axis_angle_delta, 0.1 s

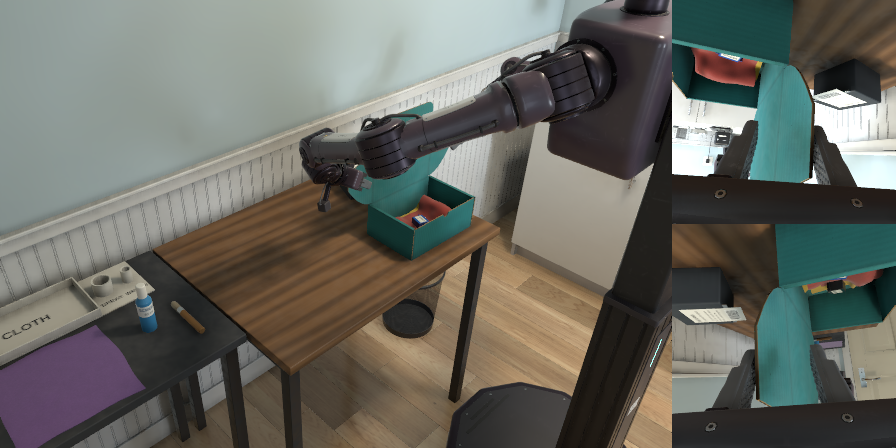R 578 -186 960, 21 79 -57, -97 26 0, 45. L 583 179 959, 18 -80 -57, 97 23 -1, 45. Base. Camera -375 1131 1720, 62 -56 -55, -67 -74 0

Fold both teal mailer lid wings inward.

right position: 0.0 0.0 0.0; rotation: 0.11 0.97 0.23 0.2; gripper: 4.4
left position: 0.1 0.0 0.0; gripper: 4.2
base: 0.0 0.0 0.0
